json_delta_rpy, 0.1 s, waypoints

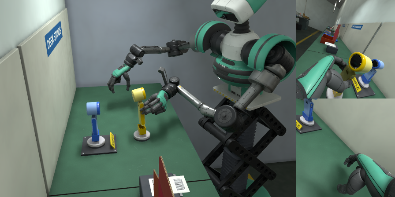R 517 -340 113, -1 -1 -100, 100 -6 -1, 65, tips 15 7 124, 24 87 125, 7 87 125, -10 40 66, -22 39 60. L 516 -23 136, 90 -8 -42, -16 -98 -15, 32, tips 15 -25 124, 23 -71 125, 7 -72 125, -10 -42 56, -22 -42 51. Base. Camera 916 1002 666, -35 -85 -40, -92 39 -1

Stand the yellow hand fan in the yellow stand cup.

{"right": {"position": {"x": -0.5, "y": 0.2, "z": 0.4}, "thumb": {"thumb_x": 0.4, "thumb_y": -0.7, "thumb_z": 0.0}, "index": {"index_x": 0.0, "index_y": 0.2, "index_z": 0.0}, "middle": {"middle_x": 0.0, "middle_y": -0.2, "middle_z": 0.0}, "ring": {"ring_x": 0.0, "ring_y": 0.0, "ring_z": -0.5}, "little": {"little_x": 0.2, "little_y": 0.1, "little_z": 0.0}}, "left": {"position": {"x": 0.1, "y": -2.3, "z": -5.3}, "rotation": {"roll": 0.3, "pitch": -0.2, "yaw": 0.0}, "grip": 0.18, "thumb": {"thumb_x": 3.5, "thumb_y": -31.0, "thumb_z": -11.2}, "index": {"index_x": -1.6, "index_y": 16.5, "index_z": -4.3}, "middle": {"middle_x": -0.7, "middle_y": 15.6, "middle_z": -5.2}, "ring": {"ring_x": -0.1, "ring_y": 0.1, "ring_z": 0.1}, "little": {"little_x": 0.5, "little_y": 0.4, "little_z": 0.3}}, "base": {"forward": 0.3, "left": -0.1, "turn_left": 0.0}}
